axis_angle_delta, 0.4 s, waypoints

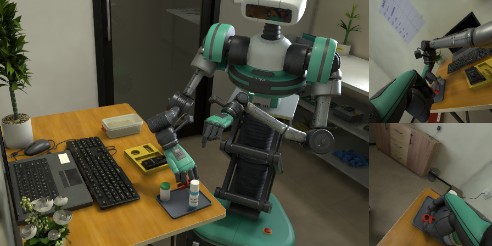R 570 -112 44, -18 10 -98, 52 85 -1, 15, tips 15 30 124, 23 59 125, 7 60 125, -10 40 60, -21 39 54. L 431 -112 115, 51 -14 -85, -82 23 -52, 0, tips 21 -44 80, 17 -47 124, 6 -44 74, -10 -41 66, -22 -38 60. Base. Camera 1493 221 760, -83 -32 -45, -39 92 5

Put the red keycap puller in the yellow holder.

right position: -2.3 -3.8 2.4; rotation: -0.09 0.01 -1.00 14.2; gripper: 0.0; thumb: 0.1 1.1 -0.3; index: -0.1 -0.5 -0.1; middle: 0.0 -0.5 -0.2; ring: 0.0 0.1 -0.3; little: 0.0 0.1 -0.2
left position: 0.0 0.0 0.0; thumb: 0.0 0.0 0.0; index: -0.1 -0.1 0.1; middle: 0.0 0.0 0.0; ring: 0.0 0.0 0.0; little: 0.0 0.0 0.0
